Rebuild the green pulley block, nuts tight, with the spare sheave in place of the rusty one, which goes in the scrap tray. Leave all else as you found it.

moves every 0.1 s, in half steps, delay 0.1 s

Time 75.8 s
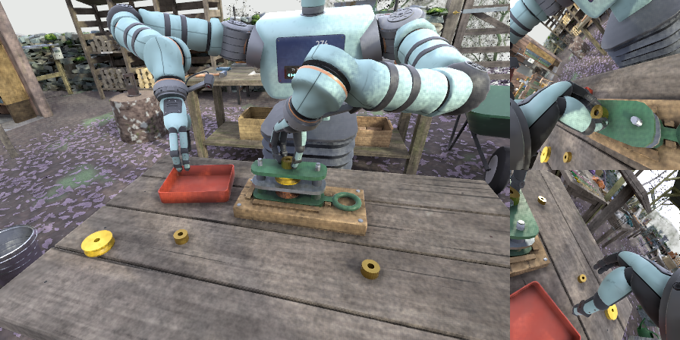C530 R461559367500600500512500401072t512497604i518581605m503582605e414498449 L513564365500600501556501417020t513476604i517443605m503444604e590534369

L500496503499394502500e570516507
L499496502499392502500t502479492i499514496
L499496502502392501500t503480493m500506498e541492504
L499496502502392501500t502481493i499513496m500505498
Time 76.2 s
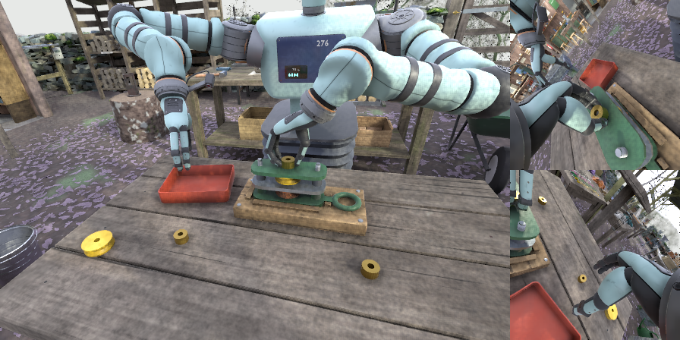C530 R461558367500600500512500401072t512497604i518581605m503582605e414498449 L513564366501600499598499480020t512476604i518443605m504443605e605536370

L500496500500392500500t502482494i500512496
L500496500500390500500t502483495i500511497m500504499e469476490
L500496500499390502500t502484495
L500496500499390502500i499510497
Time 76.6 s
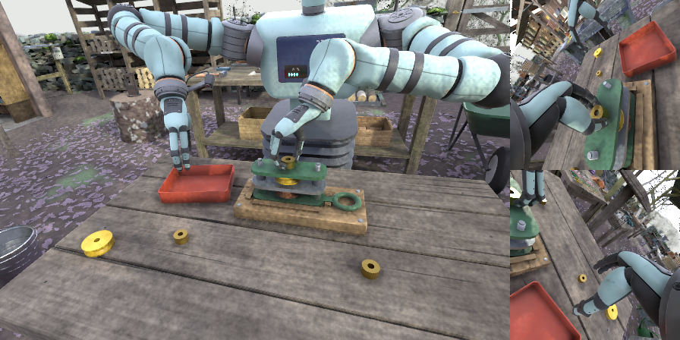C530 R461559367500600500512500401072t512497604i518581605m503582605e414498449 L513564366501600500581499559020t512476604i518443605m504443604e605531369

L501496498500390500500t502484495
L501496498500392500500t502485496
L501496498500410500500i499509498m500503499
L501496498500434500500t502487496i499507498
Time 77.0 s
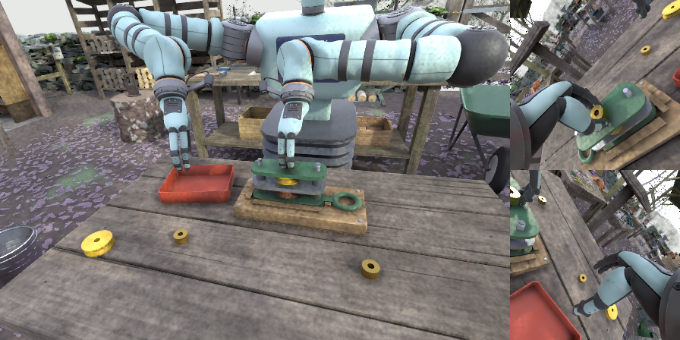C530 R461559367500600500512500401072t512497604i518581605m503582605e414498449 L512564366500600500512500599021t513477604i518444605m503444605e587518367

L504496498500478500500t501494499i500503500m500501500
L504496501500526500500t501500500i500499500m500499500
L504498501502566501500t501501500i500498500
L504498501503594500500t500501500i500498500m500498500e584600497
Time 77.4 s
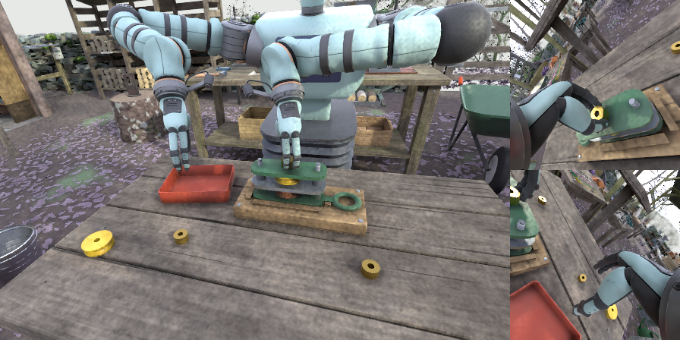C530 R461559367500600500512500401072t512497604i518581605m503582605e414498448 L512564366500600499494501600022t513478604i518444605m503444605e583512368

L503498503502606501500t499501500i500497500m500497500
L503498503499610502500t499502499i500497500m500497500
L503498503499610502500i500498500
L502498501502610501500i500500499
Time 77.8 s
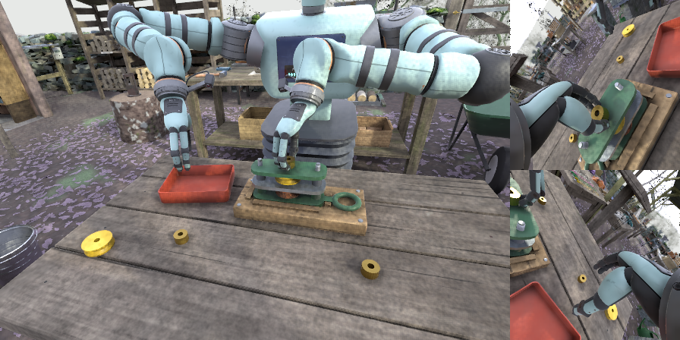C530 R461559367500600500512500401072t512497604i518581605m503582605e414498449 L513564366501600500565499576027t513480604i518440605m503441605e600530368

L503498500502610501500t500502500i499500500m500499500
L503496500500610503500i500499500e503524505
L503496500503610503500t500501501
L502496501502608501500t500500501i500500501m500501501
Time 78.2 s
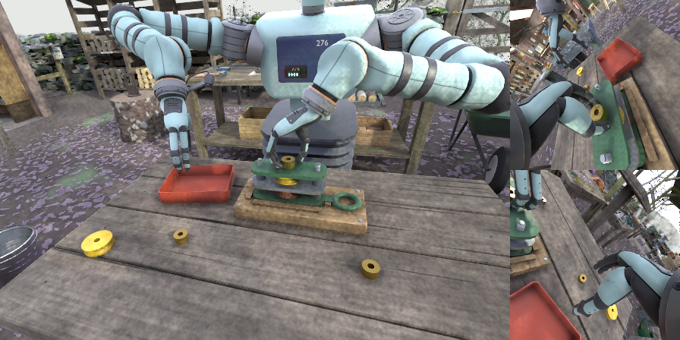C530 R461559367500600500512500401072t512497604i518581605m503582605e414498449 L513564366501600499600499502030t513482604i518439605m503439605e607535370

L500494500500608503500t500498500i499500500m500500501
L500496503502608501500t501491498i499506499m500503499e420490495
L500496503500590500500t500496500i500504500m500504500
L500496503500566500500t500497500i500504500m500505500
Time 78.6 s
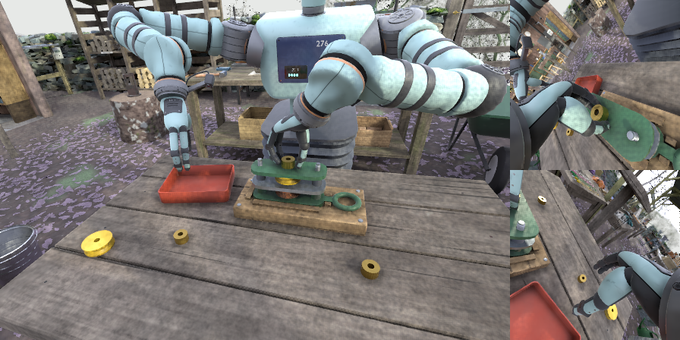C530 R461559367500600500512500401072t512497604i518581605m503582605e414498449 L513564365500600500569500428028t513481604i517440605m503440605e594535369

L503496503500536500500i500501500m501500500
Lt500488497i500507498m500502499
L503498503497502500500t501482495i500510497m500503498
Lt500488497i500507498m500503499
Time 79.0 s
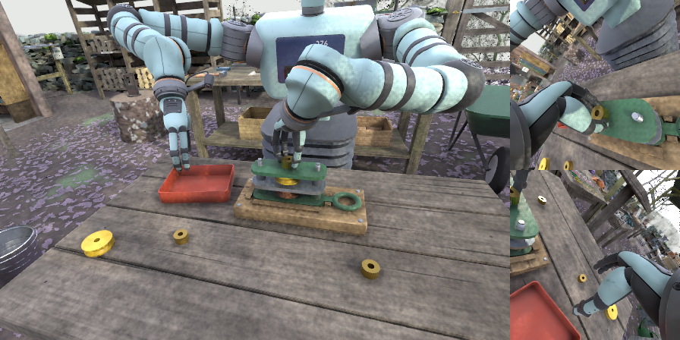C530 R461559367500600500512500401072t512497604i518581605m503582605e414498449 L513564365500600501543501410023t514478604i518442605m504442605e587532369

L502496501500498500500t501486496i499509498m500504499
L500496503500482500500
L502496504500460500500t501483495i499512497m500507498
L503496503500430500500t501480493i499513496
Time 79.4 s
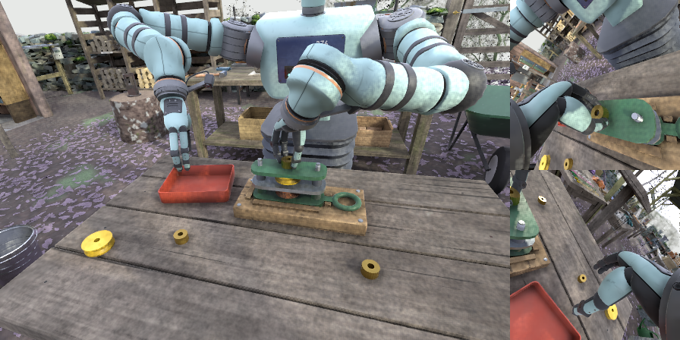C530 R461559367500600500512500401072t512497604i518581605m503582605e414498449 L513564365500600500548500412021t514477604i518443605m503443605e588533369

L502498501500404500500
L502498501500394500500t501479493m501506498
L502498501502392501500i500513496e557504507
L500498500499392502500t501481494i500512497
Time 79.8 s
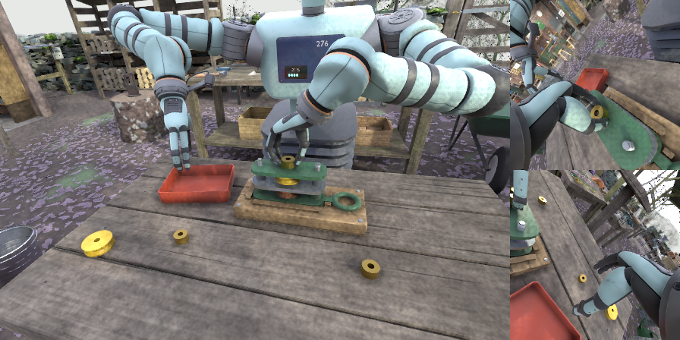C530 R461558367500600500512500401072t512497604i518581605m503582605e414498449 L513564366501600500592499460020t513476604i517444605m503444605e602535369

L500498500499392502500t502483495i500511497m501505499
L500498500502392501500t502485495i499510497e494482495
L500498500502390501500t502486496i499509498m500504499
L500498500500390500500t502488497i499508498
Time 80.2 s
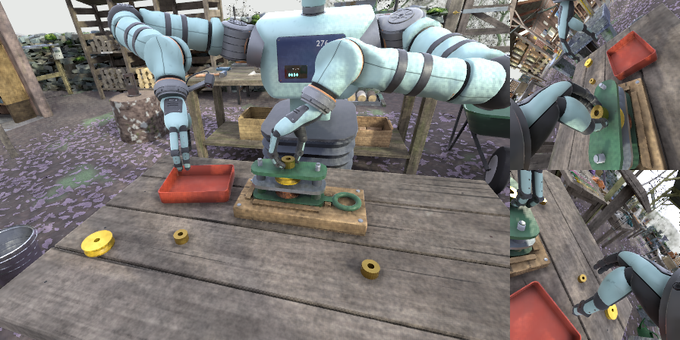C530 R461559367500600500512500401072t512497604i518581605m503582605e414498449 L513564366501600500591499540020t512477604i519444605m504443605e607532369

L500496500500390500500i499507498m500504499
L500496500500390500500t502489497m500503499
L501498498499392502500t502490497i499506498
L501496498499410502500m500502499
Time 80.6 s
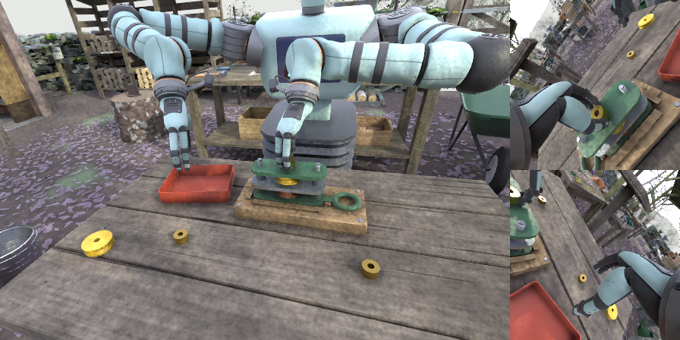C530 R461559367500600500512500401072t512497604i518581605m503582605e414498449 L512564366500600501531499595021t513477604i518444605m503444605e592521367

L503496500500434500500t502490498i499504499
L503496500500480500500t501496499i500502500m500501500
L503496500501526498500t500499500i500499500m500499500e524536494
L504498501503566500500t500501500i500499500m500499500
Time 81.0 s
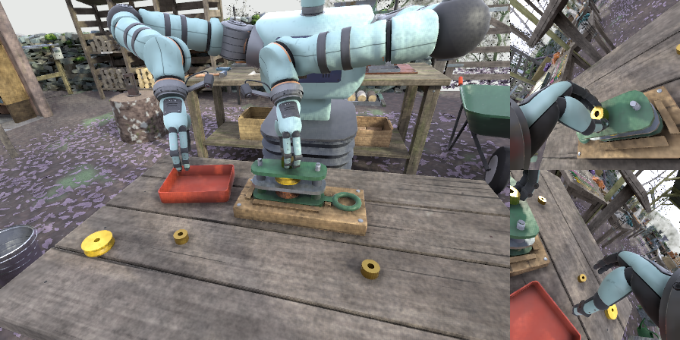C530 R461559367500600500512500401072t512497604i518581605m503582605e414498448 L512563365500600499486501599022t513478604i518444605m503444605e581509368

L503498503502594501500t500501500i500498500m500498500
L505498504500606500500t499502500i500497500m500497500
L506498502500610500500t499503500i500497500m500496500
L503498503500610503500
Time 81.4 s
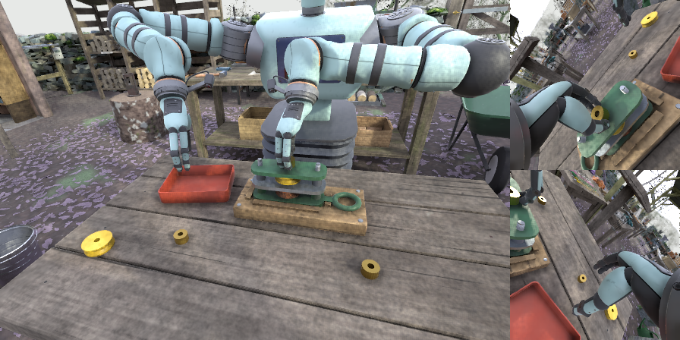C530 R461559367500600500512500401072t512497604i518581605m503582605e414498449 L512564366501600500548499588026t514480604i518442605m503442605e596526367

L502498501500610503500
L503496500500610503500
L501496498502610501500t500497500i500501500m500501500
L500496500502610501500t500496500e476518503
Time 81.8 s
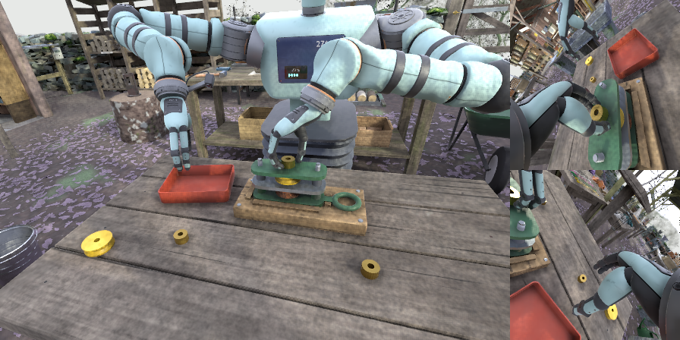C530 R461559367500600500512500401072t512497604i518581605m503582605e414498449 L513564366501600499597499523031t513483605i518440605m503439605e607534370

L502494501503608503500t500489498i499505499m500503499
L502496501502590504500t501483496i499511498m500505499
L500496503500564503500t502476492i499516496m500508498
L500496503500518500500t502477491i500516495
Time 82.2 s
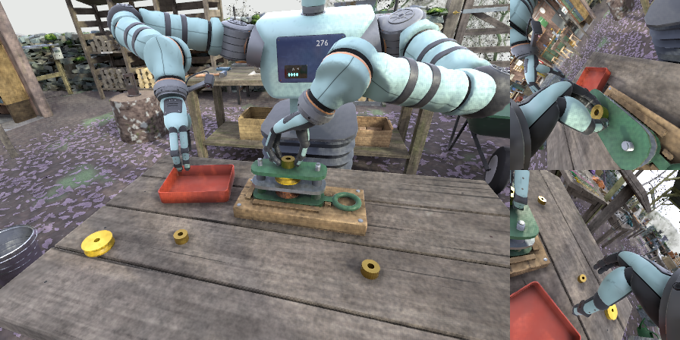C530 R461559367500600500512500401072t512497604i518581605m503582605e414498449 L513564365500600500585500448023t513477604i517442605m503441604e600536370

L500496503500472500500t502476491i500516495m501508498
L502496501498432499500
L500496503498404499500t502477491m501506498e547498503
L500496503499394502500t501480493i499513496m500505498
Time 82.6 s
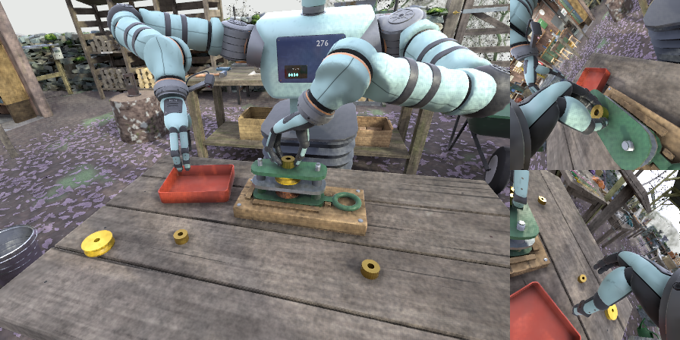C530 R461559367500600500512500401072t512497604i518581605m503582605e414498449 L513564365501600500592500461020t513476604i519443605m504443604e602535370

L499496502500392503500t502481493
L499498502502392501500t502483495i498511497m500504499e494478495
L500496500500390500500t502485495i498510497
L500496500500390500500t502486496i498509498m500503499
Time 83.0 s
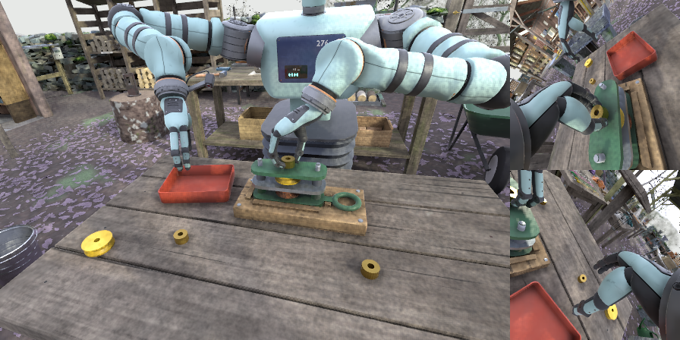C530 R461558367500600500512500401072t512497604i518581605m503582605e414498449 L513564366501600500591499540020t512476604i519444605m503443604e607531369

L500498500500390500500i499509498
L500496500499390502500
L501496498499392502500
L501496498500410500500t502486496
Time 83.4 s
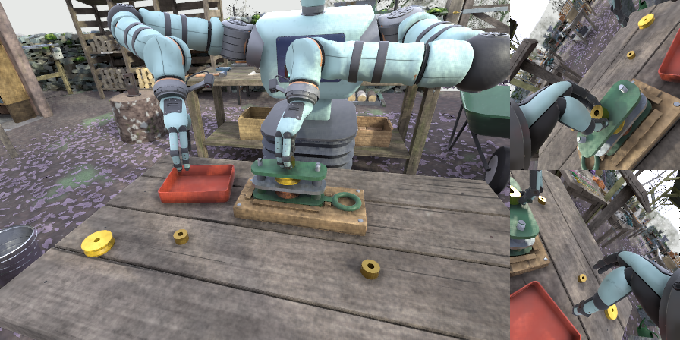C530 R461559367500600500512500401072t512497604i518581605m503582605e414498449 L512564366500600500531500595021t513477604i518443605m503443604e592520367

L501496498500434500500t502488497i500507498m500502500
L504496498500478500500t501495499i500502499m500501500
L504496501501526498500t501500500i500499500m500499500e524536494
L504498501503566500500t500501500i500498500
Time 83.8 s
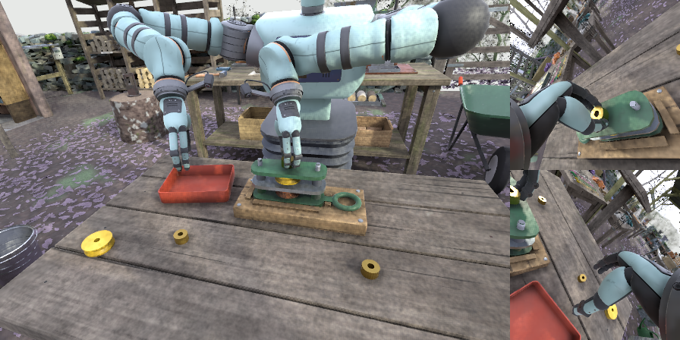C530 R461559367500600500512500401072t512497604i518581605m503582605e414498448 L512563365500600499486501599022t512478604i518444605m503444605e580509368

L504500501503594500500t500501500i500498500m500498500
L503498503502606501500t499501500i500497500m500497500
L503498503502610501500t499502499i500496500m500496500
L503498503499610502500i500498500m500498500
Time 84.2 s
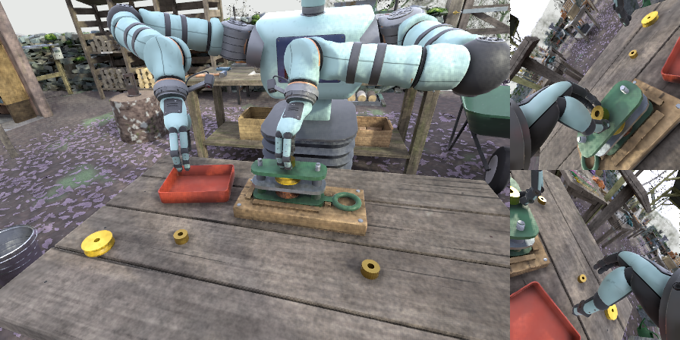C530 R461559367500600500512500401072t512497604i518581605m503582605e414498449 L512563365501600500548499588026t514480605i518441605m503442605e596526367

L503498503500610503500i500499500
L503498500502610501500t500502500
L503496500502612501500t500499500i500501500
L502496501503610503500t500498500e477518502
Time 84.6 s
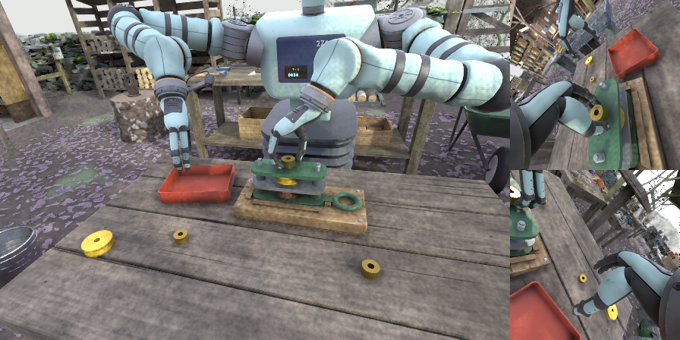C530 R461559367500600500512500401072t512497604i518581605m503582605e414498449 L513564366502600499597499523030t513482604i518439605m503440605e607533370

L502496501503606503500t500490499i500505499m500502500
L500494503500590503500t500497500i500503500
L500494503500564503500t500497501i500499501m500504501
L502496501500518500500t500501500i500499500m500499500
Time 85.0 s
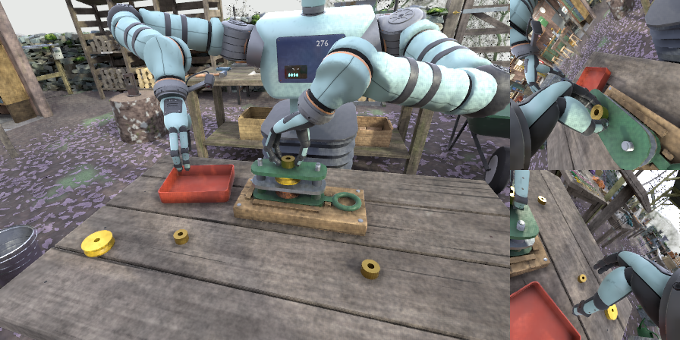C530 R461559367500600500512500401072t512497604i518581605m503582605e414498449 L513564365500600500585500448024t513478604i518441605m503441605e600535369

L502498501500472500500t500490497i500506498m500502499
L502498501500432500500t501479493i499514496m501505498
L502496501500406500500t502475491i499516495m501507498e547500503
L500496503500394500500
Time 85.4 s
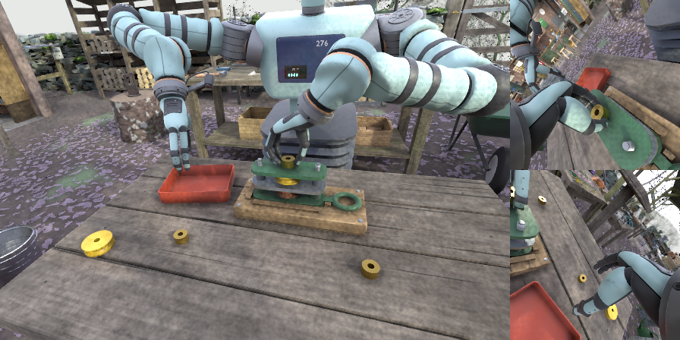C530 R461559367500600500512500401072t512497604i518581605m503582605e414498449 L513564365500600500592500461022t513477604i518442605m503443604e603535369

L500496503500392500500t503476491i499516495m500507498e520482498
L499496502500392500500
L499496502499390502500t503477491
L500496500499390502500t504478492i499515496m500506498
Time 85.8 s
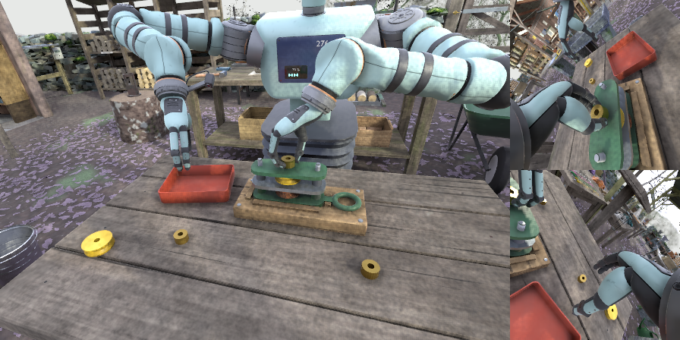C530 R461558367500600500512500401072t512497604i518581605m503582605e414498449 L513564366501600500592499540020t512476604i518443605m503444604e607531369

L498496499502390501500t504479492i499514496m500505498
L498496499500390500500t503481493i499513496
L501496498498392499500t503482494i499511497m501504499
L501496498498410499500t503484495i499510497m501503499
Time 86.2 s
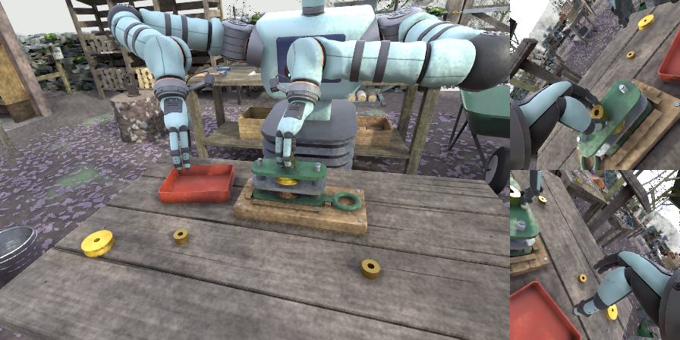C530 R461559367500600500512500401072t512497604i518581605m503582605e414498449 L513563366500600501531500595020t513476604i518444605m503444604e592520367

L501496498498432499500t503484495i499509497m501502499
L503496497500460500500t503485496i499508498
hold
Lt504484495m500503499
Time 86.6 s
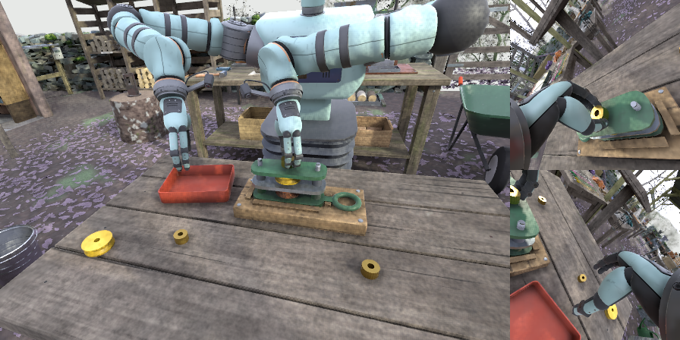C530 R461559367500600500512500401072t512497604i518581605m503582605e414498448 L512563366499600499480501598021t512477604i518444605m504444604e579507369

Lt504483495
Lt504485496i499506498m500502500
L503496500501514498500t501494499i500503499m500501500e515526494
L503498500501536498500t500501500i500499500m500499500
